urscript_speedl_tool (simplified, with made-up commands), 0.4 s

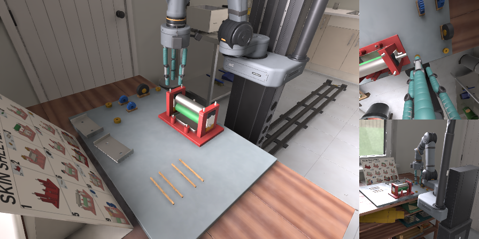R -14 338 716, -3 100 3, -91 -4 41, 41. Base. Camera 467, 2 60 80, 100 -3 0

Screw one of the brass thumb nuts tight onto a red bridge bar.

speedl(in_tool([-0.004, 0.000, 0.142, 0.06, 0.01, -0.18]), a=5)
rq_move(172)
set_base([0.000, 0.000, 0.000])
